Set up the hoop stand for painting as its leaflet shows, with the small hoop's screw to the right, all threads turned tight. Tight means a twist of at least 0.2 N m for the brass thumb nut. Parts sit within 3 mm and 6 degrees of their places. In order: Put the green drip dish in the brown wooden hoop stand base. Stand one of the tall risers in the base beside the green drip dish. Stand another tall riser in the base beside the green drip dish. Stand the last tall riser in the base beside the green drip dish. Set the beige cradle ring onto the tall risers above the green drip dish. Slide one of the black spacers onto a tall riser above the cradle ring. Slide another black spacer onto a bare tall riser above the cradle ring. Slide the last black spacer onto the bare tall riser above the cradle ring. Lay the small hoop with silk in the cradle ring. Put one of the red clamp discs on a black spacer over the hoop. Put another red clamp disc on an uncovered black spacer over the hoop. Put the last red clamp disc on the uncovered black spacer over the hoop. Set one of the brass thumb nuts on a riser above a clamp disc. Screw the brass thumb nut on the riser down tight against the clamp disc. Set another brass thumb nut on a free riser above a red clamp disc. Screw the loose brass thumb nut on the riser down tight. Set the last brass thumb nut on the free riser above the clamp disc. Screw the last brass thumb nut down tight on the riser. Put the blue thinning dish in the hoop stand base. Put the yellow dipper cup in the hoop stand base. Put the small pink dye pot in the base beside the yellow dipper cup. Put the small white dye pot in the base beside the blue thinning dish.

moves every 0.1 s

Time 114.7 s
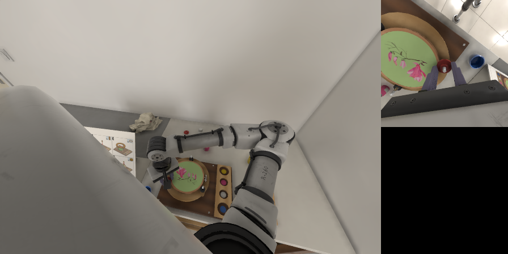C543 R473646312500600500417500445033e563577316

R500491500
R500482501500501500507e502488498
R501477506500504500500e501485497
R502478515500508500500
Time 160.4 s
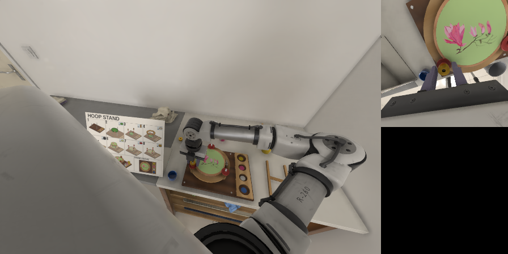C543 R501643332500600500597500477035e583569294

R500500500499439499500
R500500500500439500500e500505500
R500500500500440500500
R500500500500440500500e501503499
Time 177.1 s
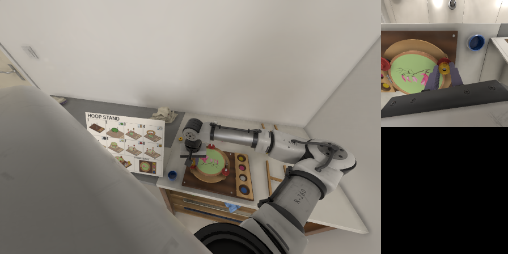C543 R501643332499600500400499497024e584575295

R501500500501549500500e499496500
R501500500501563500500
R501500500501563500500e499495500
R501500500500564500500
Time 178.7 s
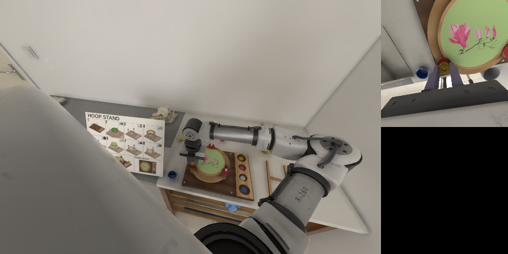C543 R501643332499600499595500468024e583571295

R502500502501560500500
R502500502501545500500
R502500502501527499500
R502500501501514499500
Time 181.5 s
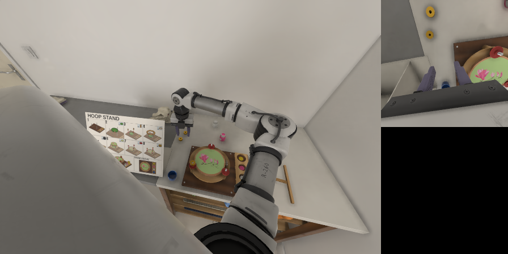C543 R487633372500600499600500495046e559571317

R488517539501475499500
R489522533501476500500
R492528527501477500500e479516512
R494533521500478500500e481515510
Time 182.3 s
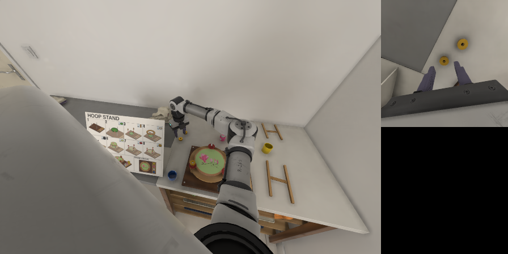C543 R481655390500600499584500554046e544585326

R500510500
R500504500
hold
hold
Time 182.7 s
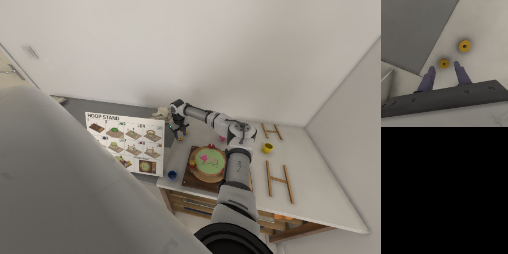C543 R481658390500600500584500555046e544587326

hold
R500504500
R500509499
R500514499
R500515499
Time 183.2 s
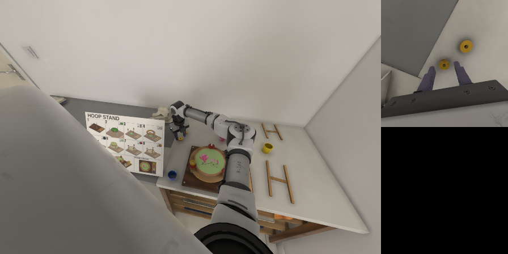C543 R481661390500600500584500555046e544588326

R500513500e499503500
R499508500
R499504500
hold
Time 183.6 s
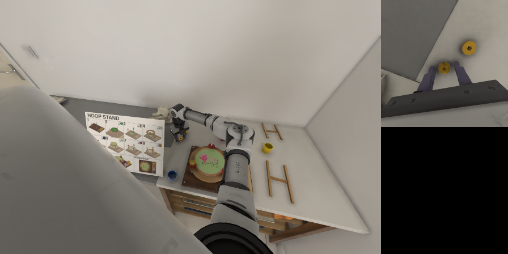C543 R481665390500600500584500555046e543589326

R500500500
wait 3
R500500501500500500460
R500500501500500500460
R500500500500500500460
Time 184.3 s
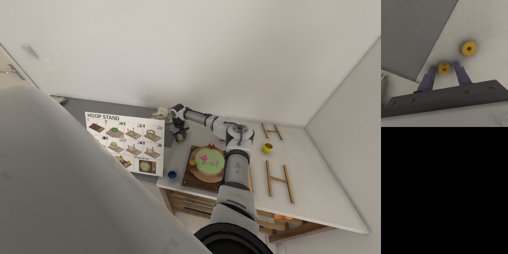C543 R481665390500600500584500555046e543589326

hold
R500500500500500500460
R500500500500500500472
R500499500500499500500
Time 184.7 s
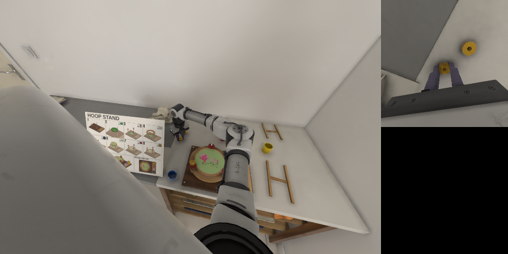C543 R481665390500600500584500555024e543589326

R500491500500498500500
R501481499500496500500
R504471497500487500500
R507466495499478500500
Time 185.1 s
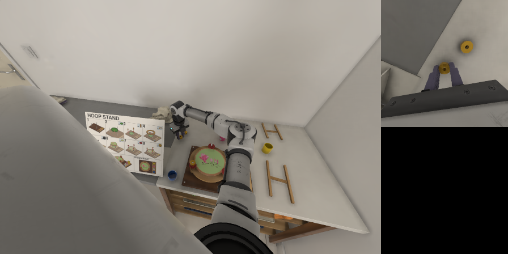C543 R481660390500600500581500559024e545587326

R514464492499472499500
R520466488499470499500e523478488
R528469483500468500500e530478484
R534472479499465500500
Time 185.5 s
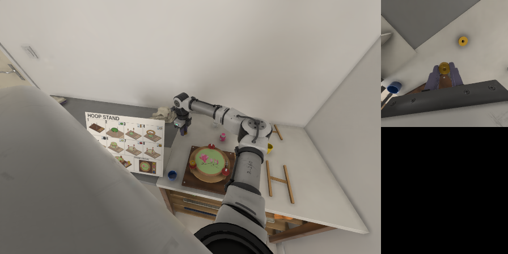C543 R489645385500600501547499588024e553579321

R540477475499463500500
R544480473499461500500e541491470
R546483472499460500500e540490467
R547485471499459499500e538493465
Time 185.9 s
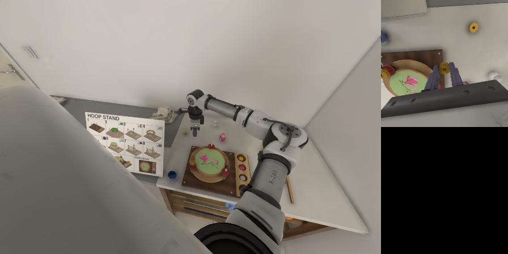C543 R506636375500600501495499600024e570575310

R547489471499460499500e535497464
R545492473499462499500e532498463
R537500477499468500500e524502470
R527508483499475500500e518506476
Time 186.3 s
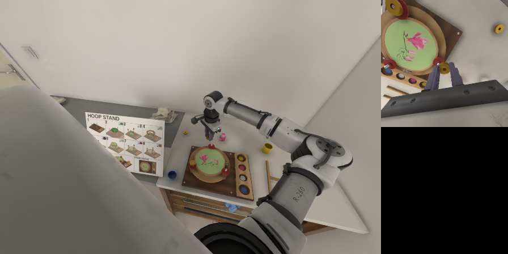C543 R524633365500600501446500584024e583574295

R514513491499484500500
R506514497
R500509500500498500500
R500504500
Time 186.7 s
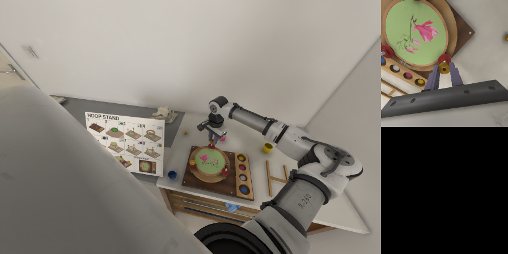C543 R528637362500600500435500576024e586577292

hold
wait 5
R499501500
R498503500
R499505500
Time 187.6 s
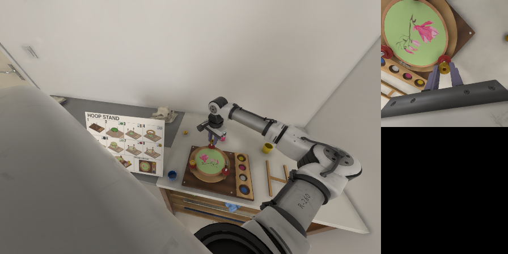C543 R527638362500600500435500576024e585577292

R500506501
R500506501
R500505500
R500505500
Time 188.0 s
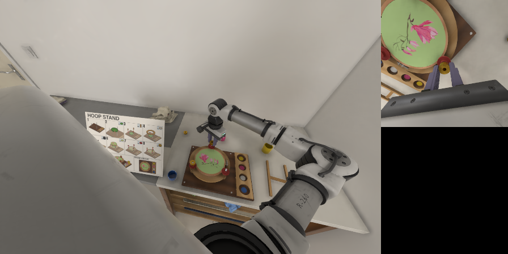C543 R527640362500600500435500576024e585578293

R500506500
R500506500
R500500500
hold
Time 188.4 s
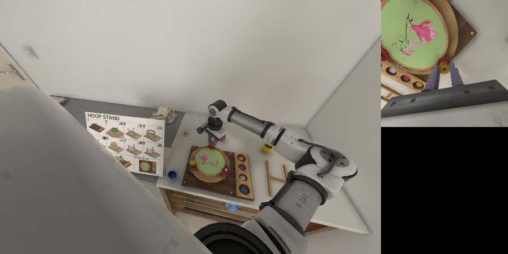C543 R527642362500600500435500576024e586579293

hold
hold
hold
hold
R500500500500521500500
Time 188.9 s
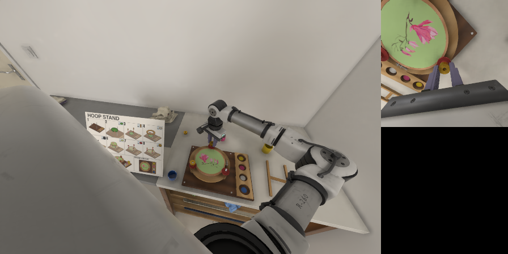C543 R527642362500600500436500577024e586579293

R500500500501543500500e499498501
R500500501501555500500
R500500501501556500500e499496501
R500500501501556500500
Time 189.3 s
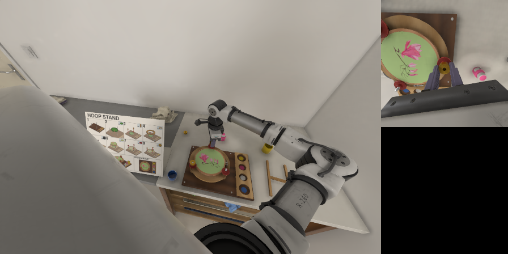C543 R527641362500600500505500600024e585579293

R500500501501556500500
R500500501501556500500e500499500
R500500501501556500500
R500500501502556499500e499495501
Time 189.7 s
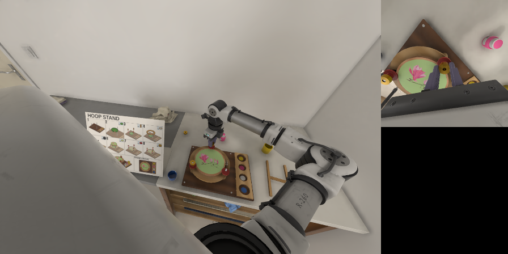C543 R527642362500600499574501567024e585579293

R500500501502556499500
R500500501502556500500e500495499
R500500501501556500500
R500500501501556500500
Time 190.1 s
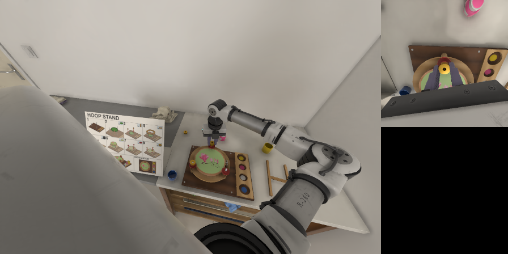C543 R527641362500600499600500496024e585577293

R500500501501556500500e500497500
R500500501501556500500
R500500501501555500500e499495501
R501500501502555500500
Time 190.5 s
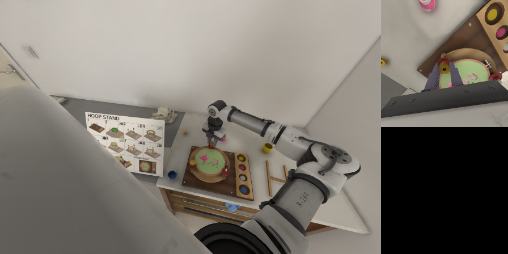C543 R527642362500600499569500428024e585577293

R501500501502556499500e500494499
R501500501501556499500
R501500501501556500500e500496499
R501500501501556500500
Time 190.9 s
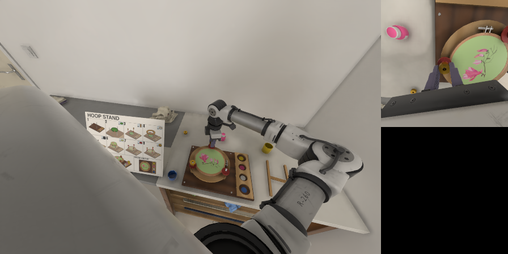C543 R527641362500600500498500400024e585575293

R501500501501553500500e500494499
R501500501501535499500
hold
hold
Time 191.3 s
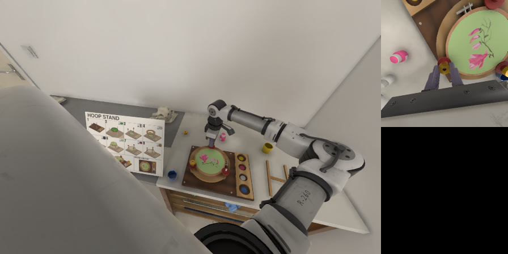C543 R527642362500600499459499409024e585573293

R501500501501500500500
hold
R501500501501500500511
hold
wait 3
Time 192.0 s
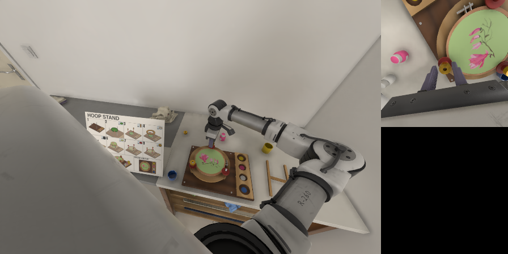C543 R527642362500600500458500409035e585573293

hold
R500500499500487499500
R500500499499464499500
R499500500499447500500e500505501
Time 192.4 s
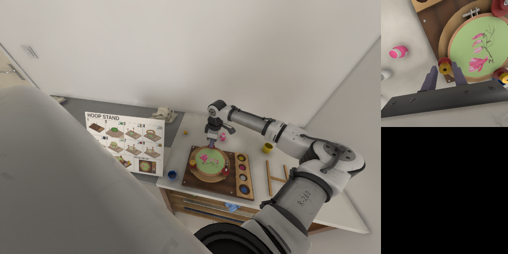C543 R527642362501600500478500402035e585574293

R500500500499440500500
R500501500499439500500e501502499
R500501499499439500500
R500500500499440500500e501502499
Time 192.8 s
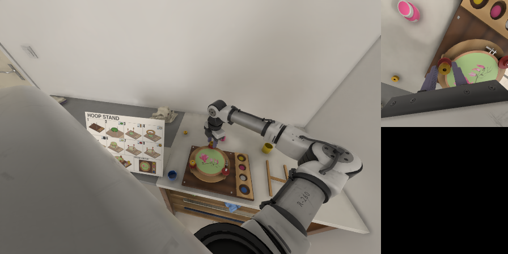C543 R527642362500600500549500413035e585576293

R500500500499439500500
R500500500499439500500e501501499
R500500500499439500500
R500500500499440500500e500500500
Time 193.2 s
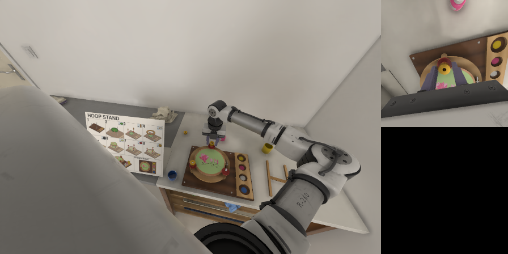C543 R527642362500600500599500489035e585577293

R500500500499440500500
R500500500500439500500e500502500
R500500500500439500500
R500500500499439500500e501501499
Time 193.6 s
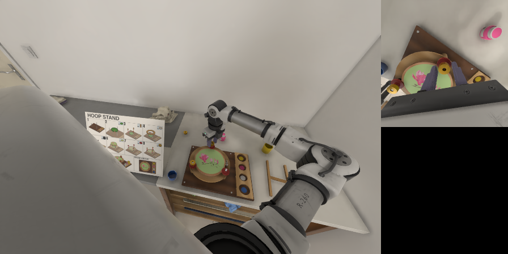C543 R527642362500600500574500567035e586578292

R500500500499439500500
R500500500499439499500e500499500
R500500500499439499500
R500500500499440500500e500500500
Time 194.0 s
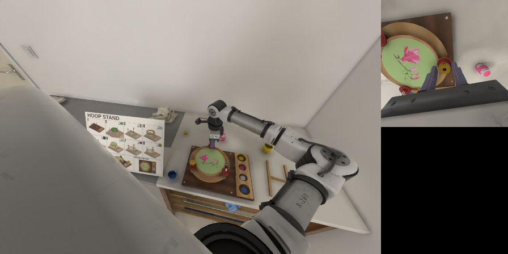C543 R527642362500600500509500600035e585579293

R500500500499440500500
R500500500500439500500e500501500
R500500500500439500500
R500500500499439500500e500501500
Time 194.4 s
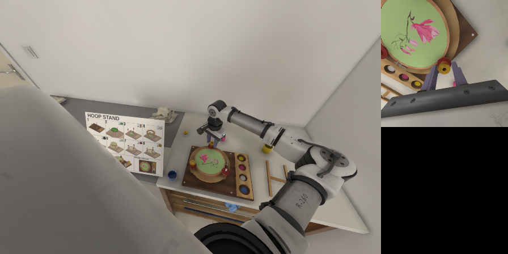C543 R527642362500600500431500573035e586580293

R500500500499439500500
R500500500499439500500e500500500
R500500500499440500500
R500500500500452500465
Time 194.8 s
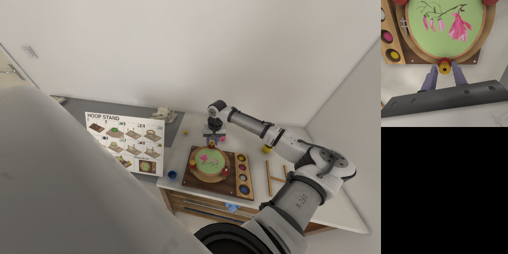C543 R527642362500600500401500487035e585580293

R500500500500474500500e500500500
R500500500
hold
hold
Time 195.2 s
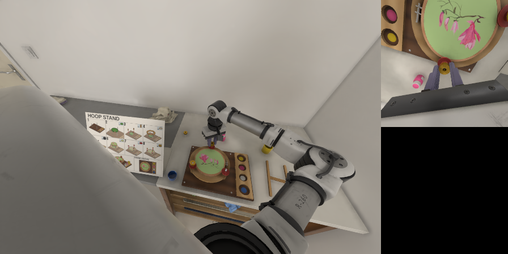C543 R527642362500600500407500464024e585581293

hold
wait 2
R500500501500522500500
R500500501501544500500e499498501
R500500501501556500500
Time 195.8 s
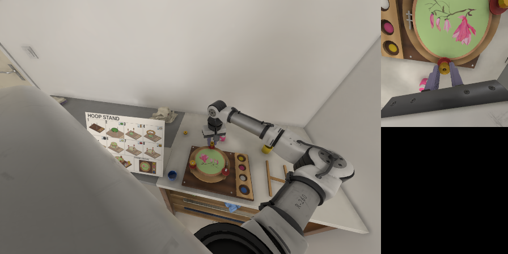C543 R527642362500600500400500492024e585580293

R500500501501556500500e500498500
R500500501501557500500
R500500501502557500500e500498500
R501500501502557500500
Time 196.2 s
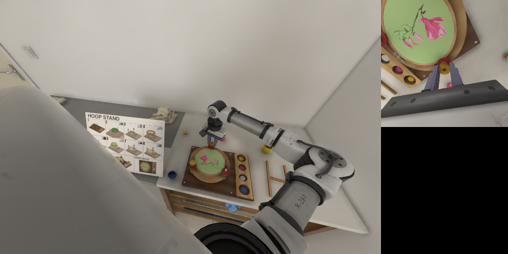C543 R527643362500600500424500565024e585581293

R501500501501556500500e501496498
R501500500501556500500
R501500500501557500500e499497501
R501500500501557500500
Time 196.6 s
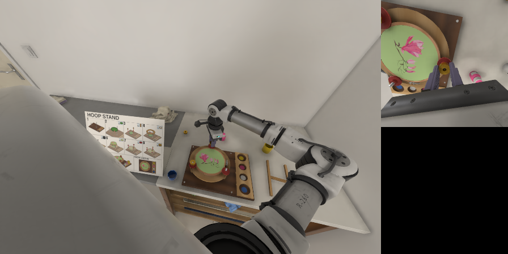C543 R527642362500600500492500600024e585579293

R501500500501557500500e499497501
R501500500501556500500
R501500500501556499500e499496501
R501500500501556499500
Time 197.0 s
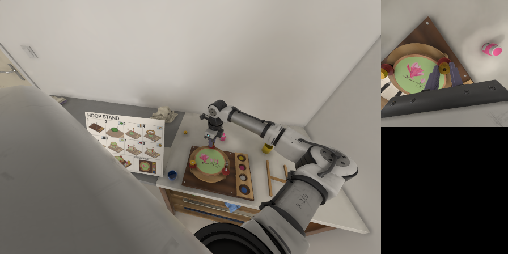C543 R527642362500600500565500576024e585579293

R501500500501557499500e499496501
R501500500501557500500
R501500500501557500500e501495498
R500500500501556499500
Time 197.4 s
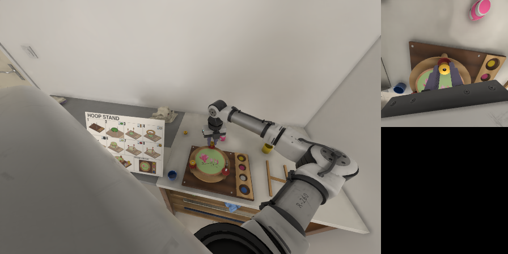C543 R527642362500600500600500508024e585578293

R500500500501556499500e499495501
R500500500501556500500
R500500500501557500500e499496501
R500500500501557500500
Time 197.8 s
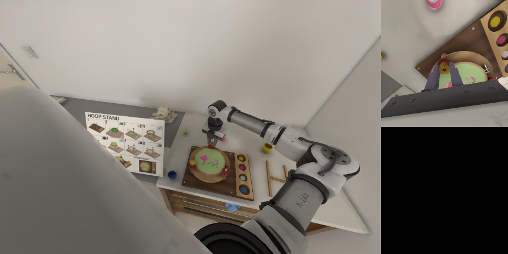C543 R527642362500600500576500435024e585577293

R500500500501556500500e500494499
R500500500501556500500
R500500500501556500500
R500500500501557500500e499497501
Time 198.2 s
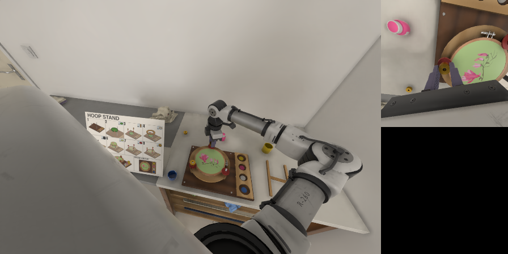C543 R527642362500600499508499400024e585576293

R500500500501553500500
R500500500501535499500
hold
hold
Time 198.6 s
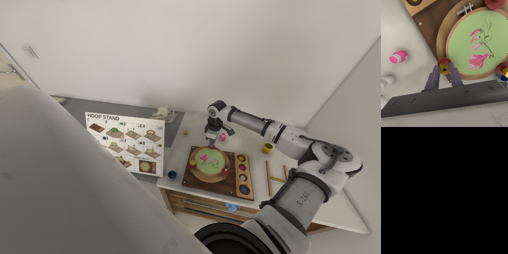C543 R527642362500600499459499409024e585575293

R500500500501500500500
hold
hold
R500500500500500500511
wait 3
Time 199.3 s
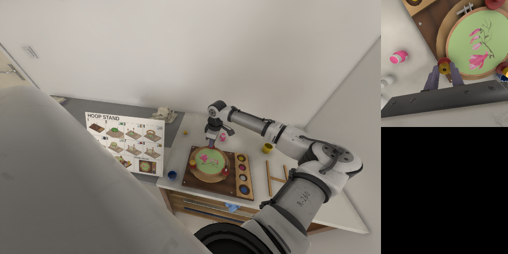C543 R527642362500600500459500409034e585575293

hold
hold
R500500500500487500500
R500500500500465500500e499500501
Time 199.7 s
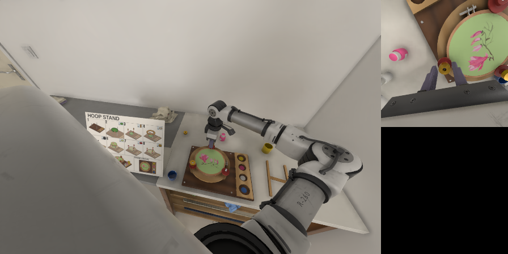C543 R527642362500600500464500407035e585575293

R500501500500447500500
R500500500499440500500e501502499
R500500500499439500500
R500500501499440499500e500500500
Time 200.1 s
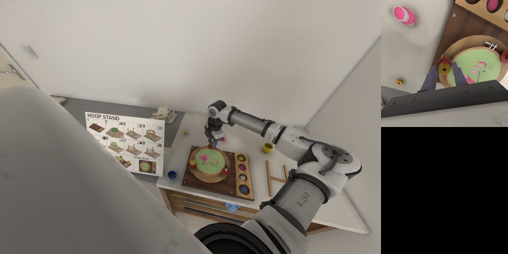C543 R527642362500600500549500413035e585576293

R500501500499440500500
R500499500499439500500e501501499
R500500500499439500500
R500500500500439500500e500500500
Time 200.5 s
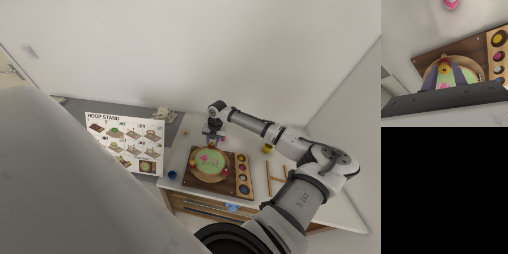C543 R527642362500600500598500479035e585577293

R500501500499439500500
R500499500499439500500
R500499501499440500500e500501500
R500500500500440500500
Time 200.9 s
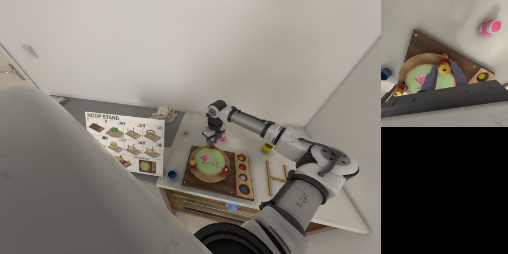C543 R527641362500600500581500559035e585578293

R500501500500439499500e500499500
R500500500499439500500
R500500500499439500500
R500501500499439500500e500502500
